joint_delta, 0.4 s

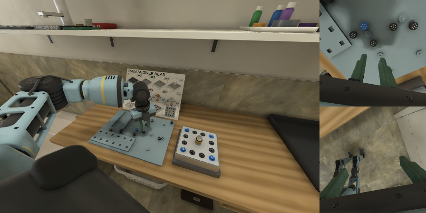R joints 30 115 17 123 -55 96 -143, 315 -386 316, 0 0 -100, 0 -100 0, 110. L joints 118 60 -104 105 91 -81 105, 477 335 83, 0 0 -100, 87 -49 0, 26. Torso joints 448. Base. Head 32 36. Camera 164 46 518, 69 43 -59, 53 -85 0

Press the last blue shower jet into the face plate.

R497500499501498498500500 L469559492455482523443500 T501
